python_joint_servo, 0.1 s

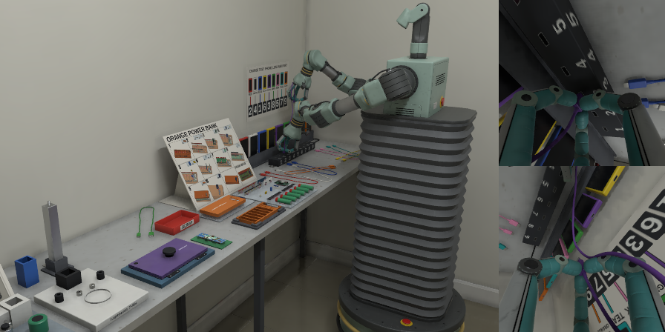R joints 68 21 -35 79 89 -135 77, 678 -222 279, 42 0 -91, 91 2 42, 7, tips 0 -9 131, 11 5 133, -12 6 132. L joints 62 -11 -67 45 59 -89 80, 646 -76 48, 38 1 -92, -92 -1 -38, 9, tips 0 5 132, 14 -8 133, -14 -8 133. Torso joints 386. Base. Camera -467 1975 679, 52 -80 -29, -84 -54 0
right.servo_j([1.184, 0.369, -0.602, 1.382, 1.552, -2.351, 1.347])
right.gripper.move(0.007)
right.move_thumb(0.000, -0.009, 0.131)
right.move_index(0.011, 0.005, 0.133)
right.move_middle(-0.012, 0.006, 0.132)
left.servo_j([1.082, -0.190, -1.171, 0.782, 1.027, -1.557, 1.398])
left.gripper.move(0.009)
left.move_thumb(0.000, 0.005, 0.132)
left.move_index(0.014, -0.008, 0.133)
left.move_middle(-0.014, -0.008, 0.133)
torso.move(0.386)
base.move(0.000, 0.000, 0.000)

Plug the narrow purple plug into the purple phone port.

right.servo_j([1.185, 0.367, -0.601, 1.374, 1.546, -2.346, 1.340])
right.move_thumb(0.000, 0.006, 0.118)
right.move_index(-0.013, -0.008, 0.109)
right.move_middle(0.012, -0.007, 0.110)
left.servo_j([1.068, -0.199, -1.178, 0.751, 1.017, -1.523, 1.380])
left.gripper.move(0.006)
left.move_thumb(0.000, -0.010, 0.118)
left.move_index(-0.011, 0.006, 0.111)
left.move_middle(0.010, 0.006, 0.111)
